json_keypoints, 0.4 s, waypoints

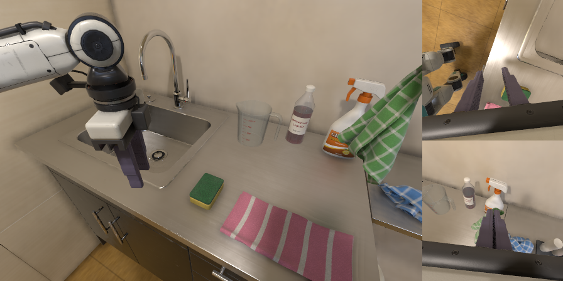R 493 -373 1290, 73 -23 -65, -30 -96 0, 2. L 448 154 1068, 0 0 -100, 100 0 0, 40. Base. Head 0 37. Camera 157 0 1377, 80 0 -60, 0 -100 0
{"right": {"points": [405.5, -345.4, 1367.1, 496.3, -362.1, 1289.6, 489.7, -383.4, 1289.7]}, "left": {"points": [447.2, 153.6, 1188.2, 477.6, 153.9, 1068.3, 417.9, 153.6, 1068.1]}, "base": [0.0, 0.0, 0.000], "head": [0.001, 0.648]}

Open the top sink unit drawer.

{"right": {"points": [405.5, -345.4, 1367.1, 496.5, -361.5, 1289.6, 489.5, -384.1, 1289.7]}, "base": [-0.1, 0.0, 0.000]}
